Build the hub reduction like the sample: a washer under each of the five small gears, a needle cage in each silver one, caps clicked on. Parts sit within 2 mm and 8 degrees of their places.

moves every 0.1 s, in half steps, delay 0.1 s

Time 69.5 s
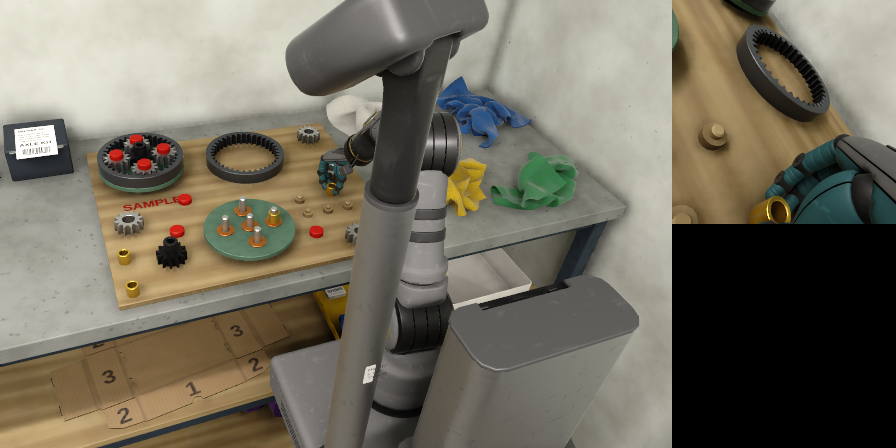C539 R518696523501600500435500576015t513526605i520554605m505554605e542612436

R484428491
R466410482
R440414465t501514496
R418432449t501514495m500493497
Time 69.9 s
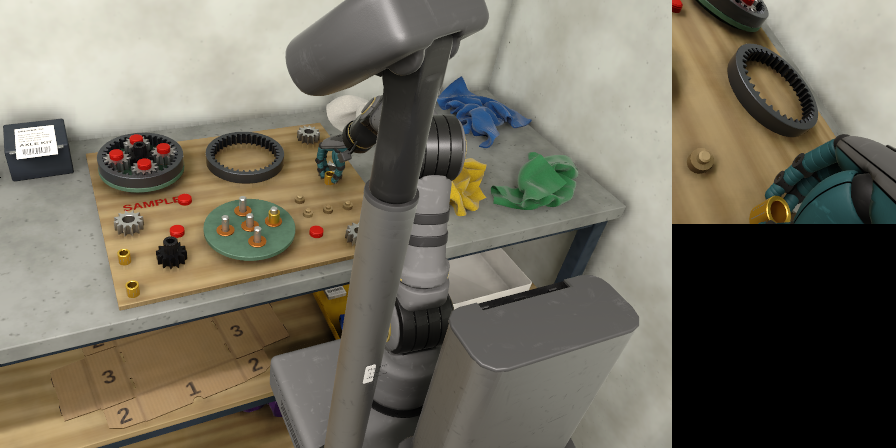C539 R514683521500600500435500576015t513526605i520554606m505554605e543610429

R401458439
R393476435i499492497
R390490434
R390498434
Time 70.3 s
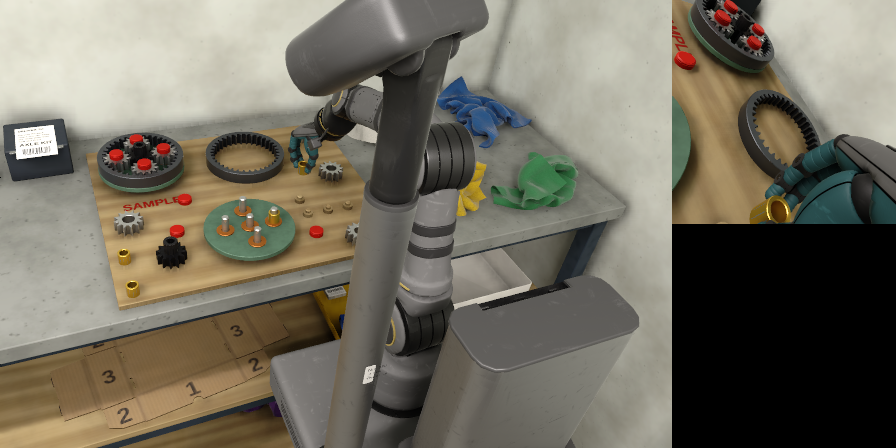C539 R497676511501600500435500576015t513526604i520554605m505554605e543609421

R394502436
R402506441
R420508453499500503500
R443512466
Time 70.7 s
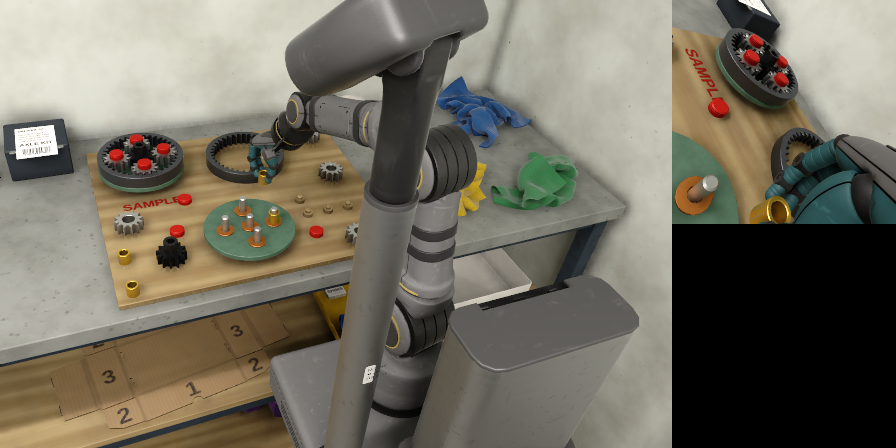C539 R479677500501600500435500576014t513526604i520554605m505554605e542609420

R469508482
R487504492
hold
hold
